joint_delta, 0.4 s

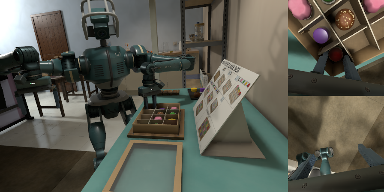R joints 120 71 -107 112 -77 96 -139, 397 -338 163, 0 0 -100, -1 -100 0, 110. L joints 79 47 -84 126 84 -92 88, 353 149 43, -1 -1 -100, 17 -98 1, 39. Torso joints 264. Base. Camera 1153 -169 373, -90 32 -29, 36 93 -9

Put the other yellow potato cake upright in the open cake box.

R500500500500500500500500 L538506537506558464502515 B500500500
